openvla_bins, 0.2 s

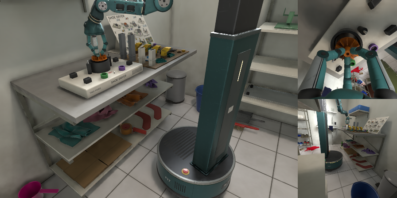R -261 -237 931, 3 86 51, 93 16 -32, 15, tips 0 -15 152, 14 8 152, -14 8 151. Base. Camera 1199, -2 -86 -50

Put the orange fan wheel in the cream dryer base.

126 136 134 132 126 127 1 128 128 128 128 128 128 128 128 128 128 128 128
